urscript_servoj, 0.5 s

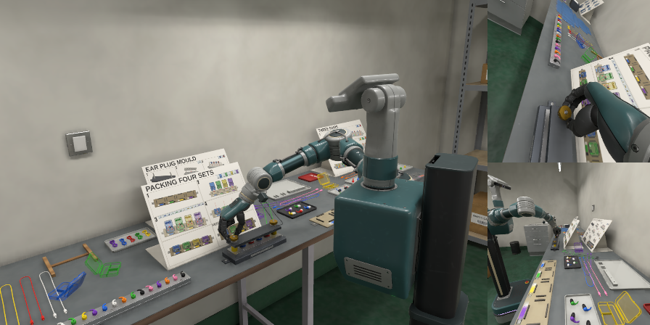R joints 106 43 -115 105 90 -36 11, 552 -46 80, 1 0 -100, 62 79 1, 11, tips 4 35 122, 24 64 125, 6 59 123, -10 42 56, -22 42 51. Torso joints 603. Base. Camera -187 806 668, 60 -75 -27, -79 -61 -5
servoj([1.8482, 0.7547, -2.0135, 1.8360, 1.5717, -0.6328, 0.1854])
rq_move(226)
set_thumb([0.004, 0.035, 0.122])
set_index([0.024, 0.064, 0.125])
set_middle([0.006, 0.059, 0.123])
set_ring([-0.010, 0.042, 0.056])
set_little([-0.022, 0.042, 0.051])
set_torso([0.603])
set_base([0.000, 0.000, 0.0000])

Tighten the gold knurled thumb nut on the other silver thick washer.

servoj([1.8956, 0.7321, -2.0697, 1.9101, 1.3163, -0.6656, 0.6241])
rq_move(254)
set_thumb([0.017, 0.055, 0.115])
set_index([0.022, 0.049, 0.121])
set_middle([0.005, 0.051, 0.120])
set_little([-0.021, 0.042, 0.051])
set_torso([0.604])
set_base([0.000, 0.000, -0.0002])
